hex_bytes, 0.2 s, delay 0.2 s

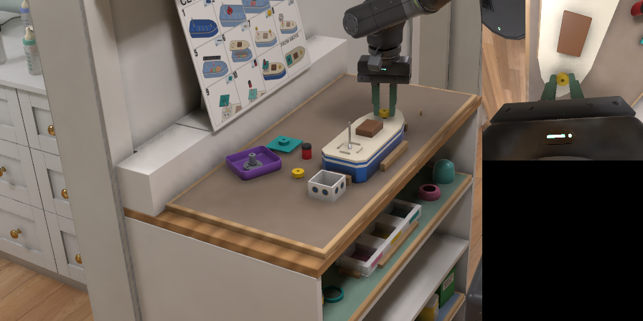R 259 763 1632, 0 100 0, -96 0 30, 23. Base. Camera 857, -4 47 88, 100 8 0

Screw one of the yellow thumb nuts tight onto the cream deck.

8038048027FC7FFD60FEF800800800
